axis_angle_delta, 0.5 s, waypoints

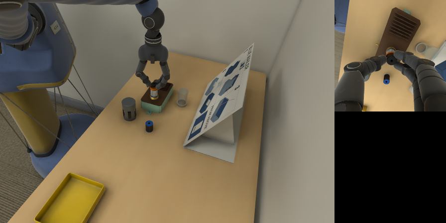R 581 -361 122, 1 0 -100, 99 -13 1, 16, tips 0 -20 176, 15 18 178, -15 20 177. Base. Camera 524 -1115 686, 12 71 -69, 99 -12 5

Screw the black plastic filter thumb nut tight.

position: 0.0 0.0 0.0; rotation: -0.12 0.17 0.98 1.9; gripper: 2.5; thumb: 0.0 -0.4 0.0; index: 0.0 0.6 0.0; middle: 0.0 0.4 0.0
base: 0.0 0.0 0.0
